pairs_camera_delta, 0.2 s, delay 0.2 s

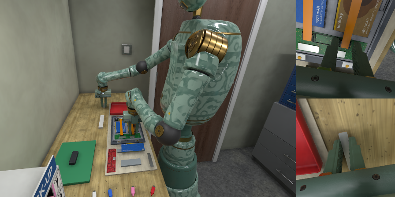R -329 51 1152, -6 92 39, -98 3 -20, 13. L -81 182 853, -6 92 40, 98 -2 21, 24. Base. Camera 549, 6 -91 -40

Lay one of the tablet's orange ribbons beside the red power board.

R: position x=-1 y=+5 z=+1 rotation rx=+0.3 ry=-0.1 rz=+0.3 grip=+11 | L: position x=-1 y=+5 z=+2 rotation rx=+0.0 ry=+0.0 rz=+0.3 grip=-15 | base forward=+0 left=+0 turn_left=+0.0
